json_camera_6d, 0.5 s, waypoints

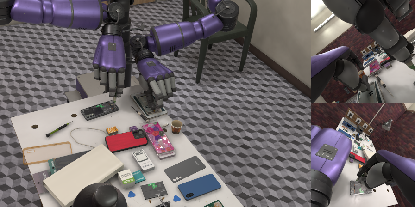R -178 -55 1645, -11 83 55, 8 56 -83, 0, tips 28 69 217, 42 92 219, 11 91 219, -18 75 98, -39 73 89. L 5 28 1643, 18 98 8, -36 0 93, 12, tips 29 -54 196, 30 -110 198, 11 -76 130, -17 -70 116, -37 -69 104. Camera 1126, 8 -77 -64
{"right": {"position": [-0.178, -0.055, 1.645], "rotation": [0.991, 0.044, 0.127, 0.081, 0.556, -0.827], "gripper": 0.000, "thumb": [0.028, 0.069, 0.217], "index": [0.042, 0.092, 0.219], "middle": [0.011, 0.091, 0.219], "ring": [-0.018, 0.075, 0.098], "little": [-0.039, 0.073, 0.089]}, "left": {"position": [0.005, 0.028, 1.643], "rotation": [-0.914, 0.197, -0.355, -0.362, -0.004, 0.932], "gripper": 0.012, "thumb": [0.029, -0.054, 0.196], "index": [0.030, -0.110, 0.198], "middle": [0.011, -0.076, 0.130], "ring": [-0.017, -0.070, 0.116], "little": [-0.037, -0.069, 0.104]}}

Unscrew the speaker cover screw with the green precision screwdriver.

{"right": {"position": [-0.179, -0.050, 1.649], "rotation": [0.991, 0.044, 0.128, 0.082, 0.556, -0.827], "gripper": 0.000, "thumb": [0.027, 0.077, 0.215], "index": [0.041, 0.087, 0.218], "middle": [0.011, 0.088, 0.218], "ring": [-0.018, 0.075, 0.097], "little": [-0.038, 0.073, 0.089]}, "left": {"position": [0.005, 0.028, 1.643], "rotation": [-0.914, 0.197, -0.355, -0.363, -0.004, 0.932], "gripper": 0.012, "thumb": [0.029, -0.054, 0.196], "index": [0.030, -0.109, 0.198], "middle": [0.011, -0.076, 0.130], "ring": [-0.017, -0.071, 0.116], "little": [-0.037, -0.068, 0.103]}}
